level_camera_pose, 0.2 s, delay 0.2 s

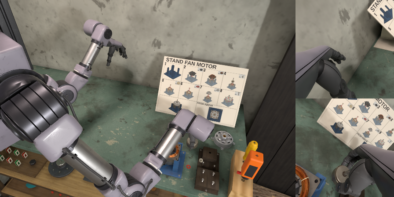R 209 738 595, 0 100 0, 28 0 96, 43, tips 14 17 125, 23 75 126, 5 75 125, -11 40 60, -27 38 55. L -155 574 1002, 0 100 0, -66 0 -75, 96, tips 15 12 123, 26 -105 124, 5 -106 125, -16 -106 122, -40 -102 103. Base. Camera 810, 1 64 77, 100 -2 0
R552684399500600500528500596043t500500500i500500500m500500500r500500500l500500500 L461644500500600500434500425096t500500500i500500500m500500500r500500500l500500500 B500500500

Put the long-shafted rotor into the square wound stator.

R552681399500600499528500596028t505538488i498478495m500480493r500501496l500501497
